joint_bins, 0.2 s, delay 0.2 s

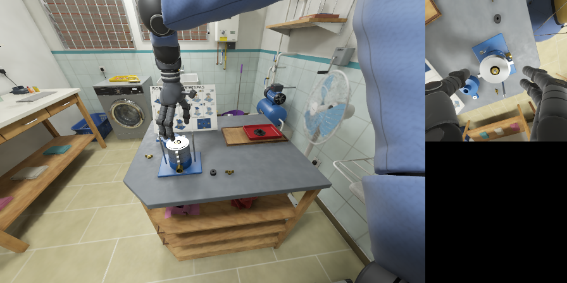R joints 135 19 -112 109 -69 37 32, 657 16 221, 1 1 -100, -84 54 0, 108, tips 0 -66 177, 15 64 178, -15 64 178. Torso joints 496. Base. Head -12 36. Camera 141 -20 507, 80 -16 -58, -20 -98 0

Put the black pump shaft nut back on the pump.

136 142 122 145 131 127 79 182 128 128 128 128 128 128 128 128 128 128 128 128 128 128 128
